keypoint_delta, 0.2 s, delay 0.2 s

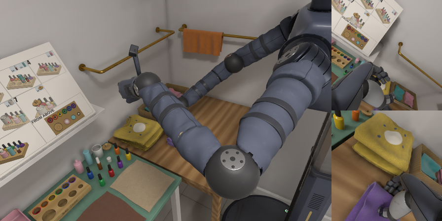R -20 836 940, 21 97 -16, -76 26 60, 44, tips 15 17 125, 21 76 125, 4 77 125, -13 77 121, -28 79 109. L -132 385 730, 21 37 90, 95 -29 -10, 31, tips 15 -24 124, 21 -69 125, 4 -70 125, -13 -70 121, -28 -72 109. Base. Camera 858, -5 58 82, 100 8 0

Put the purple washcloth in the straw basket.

R500504500497500502508498493t500506500i500496500m500495500r500495500l500496500 L500500500495502501504499500t500501500i501500500m500500500r500500501 B500500500
